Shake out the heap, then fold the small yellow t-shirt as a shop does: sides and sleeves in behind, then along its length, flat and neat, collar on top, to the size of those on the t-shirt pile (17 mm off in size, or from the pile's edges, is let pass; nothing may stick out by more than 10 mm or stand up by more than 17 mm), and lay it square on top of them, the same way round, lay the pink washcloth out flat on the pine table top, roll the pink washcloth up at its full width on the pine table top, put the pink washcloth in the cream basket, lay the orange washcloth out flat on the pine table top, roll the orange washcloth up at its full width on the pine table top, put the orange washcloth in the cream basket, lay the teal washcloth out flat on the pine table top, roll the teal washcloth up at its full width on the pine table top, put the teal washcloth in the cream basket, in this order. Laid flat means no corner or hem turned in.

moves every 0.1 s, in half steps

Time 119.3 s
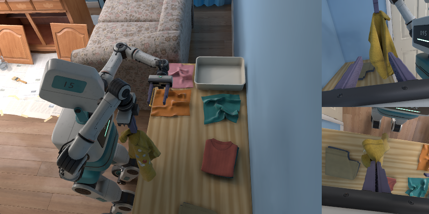C553 R444752411500600499513501599003e398720364 L461790475486500401401500514070e405789580

hold
hold
hold
hold
hold
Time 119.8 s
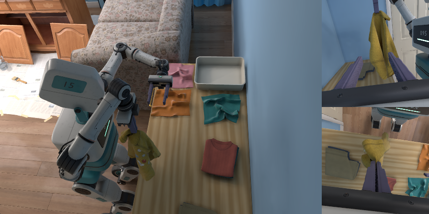C553 R444752411500600499513501599003e398720364 L461790475486500401401500514070e405789580

hold
hold
hold
hold
hold
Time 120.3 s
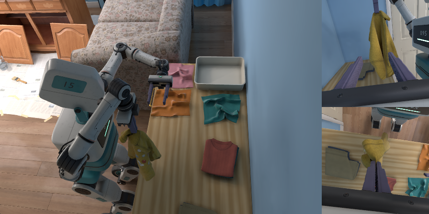C553 R444752411500600499513501599003e398720364 L461790475486500401401500514070e405789580

hold
hold
hold
hold
hold
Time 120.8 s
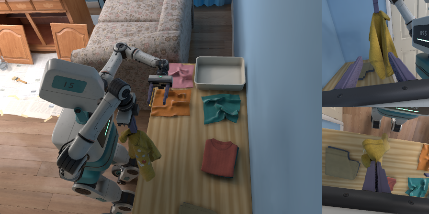C553 R444752411500600499513501599003e398720364 L461790475486500401401500514070e405789580

hold
hold
hold
hold
hold
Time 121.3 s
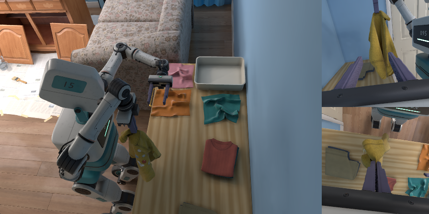C553 R444752411500600499513501599003e398720364 L461790475486500401401500514070e405789580

hold
hold
hold
hold
hold
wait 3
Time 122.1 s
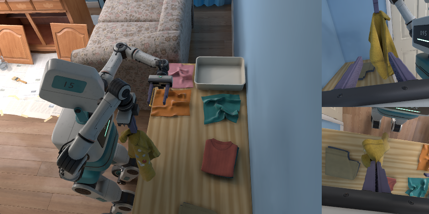C553 R444752411500600499513501599003e398720364 L461790475486500401401500514070e405789580

hold
hold
hold
hold
hold
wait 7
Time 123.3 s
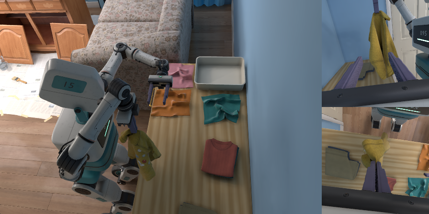C553 R444752411500600499513501599003e398720364 L461790475486500401401500514070e405789580

R502500499499496498500 L500502497
R503500498498492497500 L501506494
R504500495495486493500 L501510492
R505500494494482492500 L502512489
R507500493491478491500 L502512486
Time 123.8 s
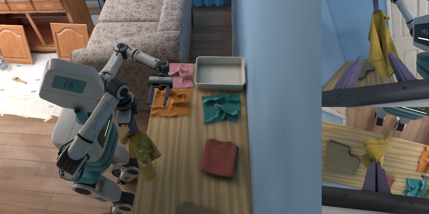C553 R445752410505600496503503600003e397720363 L461792473486500401401500514070e406789579

R510500493490476490500 L502514486
R510500493490476490500 L504514485
R508500494490476490500 L503514483
R508500494490474490500e491498494 L501516484
R508500494490474490500e490498493 L502516486
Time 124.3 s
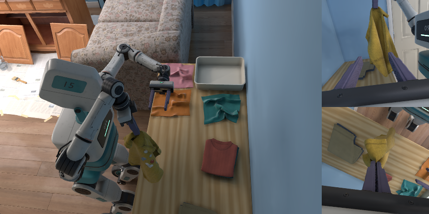C553 R447752408516598490481513597003e396720361 L462796469486500401401500514070e409791578

R508500494491476491500e493500490 L504514485
R508500494491476491500e493502487 L504514485
R510500493492476489500e493502487 L504514485
R509500496492476489500e492504486 L504514485500498500500
R509500496490474490500 L504516485
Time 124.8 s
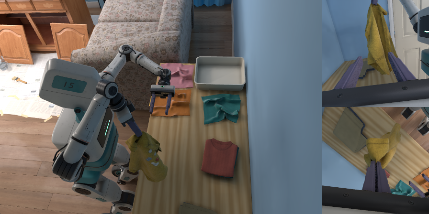C553 R450752406528595487461524589003e394720358 L463800465487500401401500513070e413792577

R508500494490474490500 L502516486
R509500496490476490500 L504514485
R509500496491476491500 L503514483
R509500496491476491500 L504514485
R509500496490476490500 L504514485
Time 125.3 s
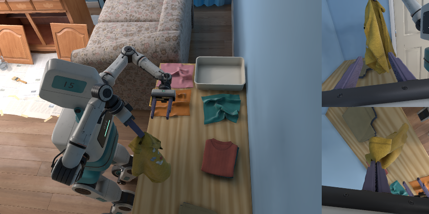C553 R452752405540591486444536575003e394722354 L464804461487500401401500513070e416794575

R508498497490474490500 L502514486
R508498497490474490500 L502516486
R509500496491476491500e511518475 L504516485
R508502497491476491500e550540474 L504514485
R508500497491478491500e583558478 L504514485501500502500e513498493
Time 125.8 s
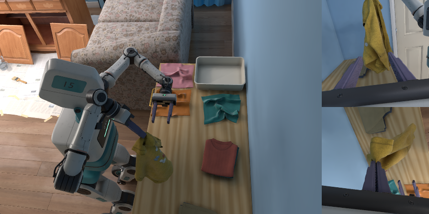C553 R454752404551585489432548556002e398727347 L465808456487500401401500513070e419796574

R506500498494482492500e583560490 L503514488
R504502499497490495500 L503508490
R500502500e516512501 L501506494
R498498501
L500502500
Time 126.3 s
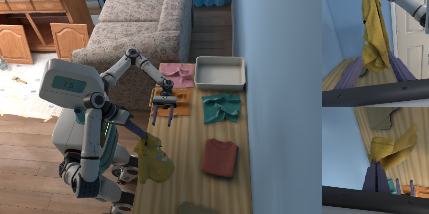C553 R455752404555583492430552548002e409736346 L465810454487500401401500513070e421796572

hold
hold
hold
hold
hold
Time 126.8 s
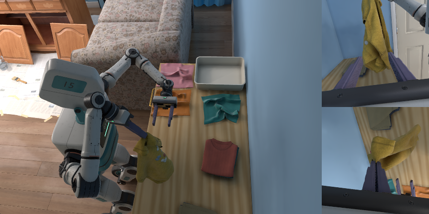C553 R455752404555583492430552549002e409736346 L465810454487500401401500513070e421796572

hold
hold
hold
hold
hold
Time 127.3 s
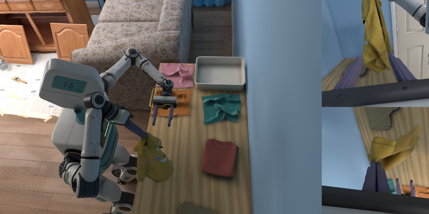C553 R455752404555583492430552549002e409735346 L465810454487500401401500513070e421796572

hold
hold
hold
hold
hold
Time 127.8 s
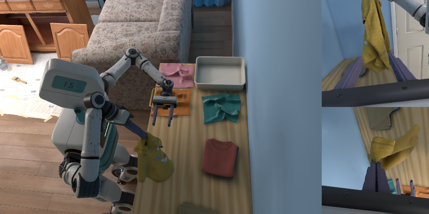C553 R455752404555583492430552549002e409735346 L465810454487500401401500513070e421796573

hold
hold
hold
hold
hold
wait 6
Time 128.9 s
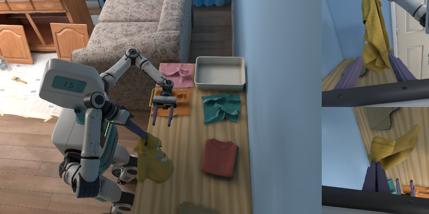C553 R455752404555583492430552549002e409735346 L465810454487500401401500513070e421796573

hold
hold
hold
hold
hold
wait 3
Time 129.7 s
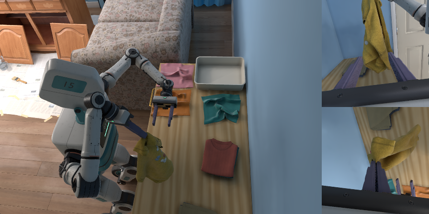C553 R455752404555583492430552549002e409735346 L465810454487500401401500513070e421796573

L500504493500504500475
L497508482500508500500
L496514473500512500500
L494518467500516500500
L492520461500520500500
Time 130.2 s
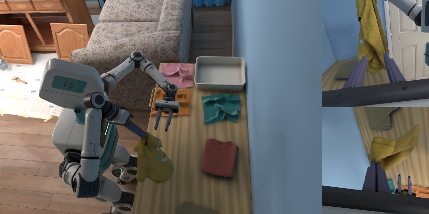C553 R455752404555583491430552549002e409735346 L464814448476500403403500524045e428798568

L493524459500522500500
L491524457500522500500
L491524457500522500500
L494524457500522500500e550512442
L494524457500522500500e546510440
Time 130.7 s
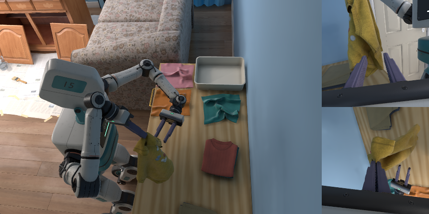C553 R455752404555583491430552549002e409735346 L462820436456500410410500544045e442803553

L494520460500520500500e540510442
L494518467500518500500
L497514475499514498500
L496512481502508499500
L497506490502504499500
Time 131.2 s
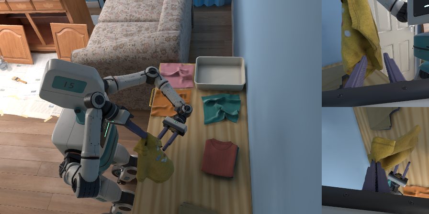C553 R455752404555583491430552549002e409736346 L461824429444500417417500556045e450806540

hold
hold
hold
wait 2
L497500495
L491498491
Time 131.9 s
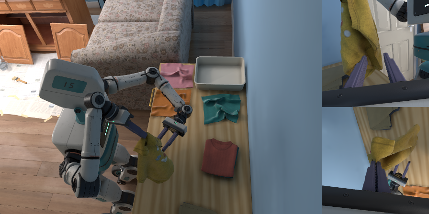C553 R455752404555583492430552549002e409736346 L460824428444500417417500556045e451806539

L484498484
L480498480
L478496476
L477496475
L478496476
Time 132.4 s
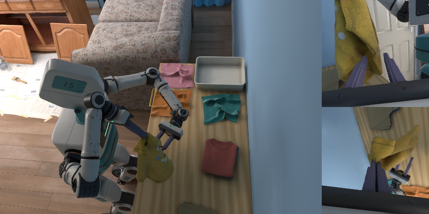C553 R455752404555583492430552549002e409736346 L454823422444500417417500556045e451807538

L480496480
L484496484
L489498488
L493500493
hold
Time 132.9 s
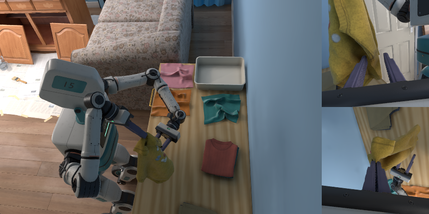C553 R455752404555583492430552549002e409736346 L451823419443500418418500557045e451807537

hold
L503500500
L503500500500500503460
L500500500500500503460
L498500501500500500460
hold
